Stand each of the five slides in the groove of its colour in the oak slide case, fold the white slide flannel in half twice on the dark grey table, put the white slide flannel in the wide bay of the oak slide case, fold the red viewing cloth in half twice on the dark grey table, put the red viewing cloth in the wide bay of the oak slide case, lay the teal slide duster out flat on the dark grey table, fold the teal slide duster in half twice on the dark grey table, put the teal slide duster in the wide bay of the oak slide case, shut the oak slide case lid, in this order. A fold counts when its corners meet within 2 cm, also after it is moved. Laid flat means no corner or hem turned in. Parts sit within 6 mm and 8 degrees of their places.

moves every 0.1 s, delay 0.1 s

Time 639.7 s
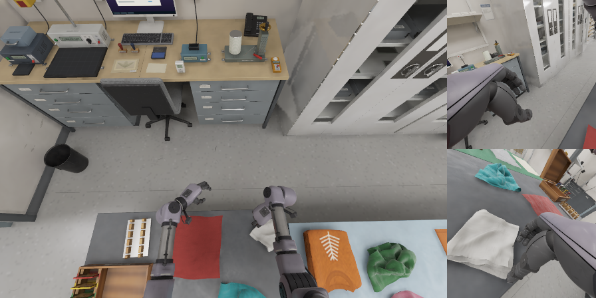C565 R549735263504600493419500442062t511495625i523572626m505571626r489541566l473538560e555654212 L480723293547588509461530413043t515482624i523424625m505424625r489460566l473463559e454653196

Ri501507500m500508500
R500500500500501499500i501508500m500508500
R501500499500507499500i501508500m500508500
R502501497500514500500i501507499m500508500
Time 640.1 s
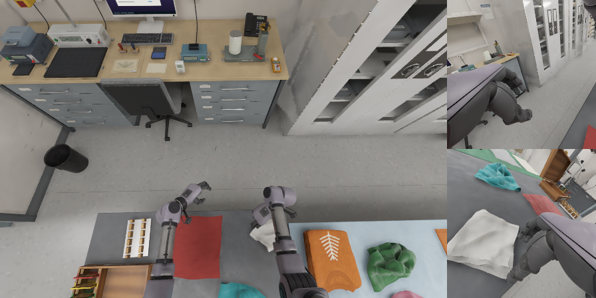C565 R549735263505600493418500443072t511494624i524581626m505581626r489541566l473538560e555654212 L480723293547588509461530413043t515482624i523424625m505424625r489460566l473463559e454653196

R503501495501517500500i501505499
R503500496501518500500
R502500496501517500500
R502500496501518500500i500501500
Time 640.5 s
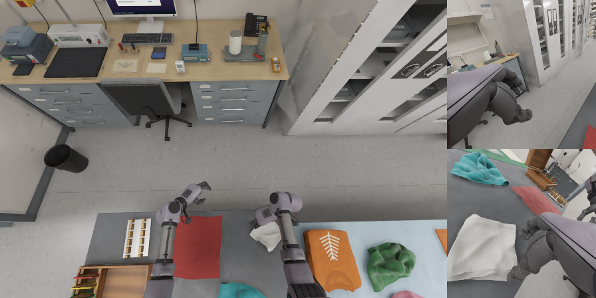C565 R550735261504600493406501465078t511494624i524587625m505588626r489541566l473538560e560654206 L480723293547588509461530413043t515482624i523424625m505424625r489460566l473463559e454653196

R502501496501517500500
R502501496501517500500
R503500496501517500500
R503500496501517500500
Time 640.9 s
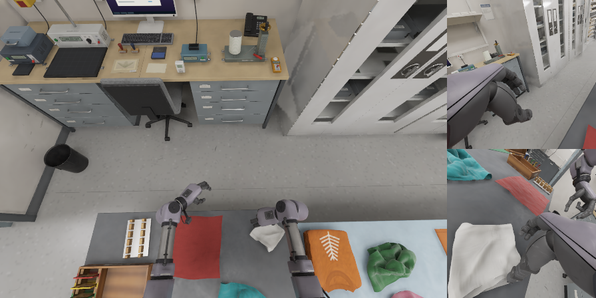C565 R551735259502600493400502491079t511494624i524588625m505588626r489541566l473538560e564653198 L480723293547588509461530413043t515482624i523424625m505424625r489460566l473463559e454653196

R503500496501517500500
R502500496501517500500
R502501496501518499500
R502501496501518499500
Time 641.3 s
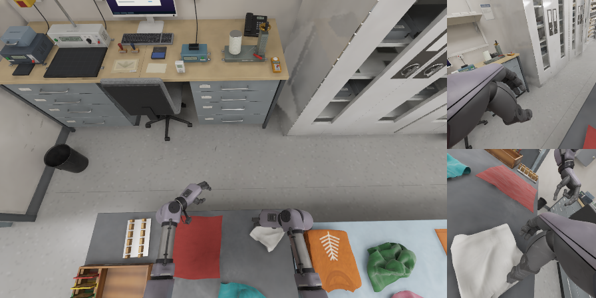C565 R552735258501600494401502517079t511494624i524588625m505588626r489541566l473538560e568651190 L480723293547588509461530413043t515482624i523424625m505424625r489460566l473463559e454653196

R502500496501517500500
R503500496501517500500
R503500496501517500500
R502500496501518499500
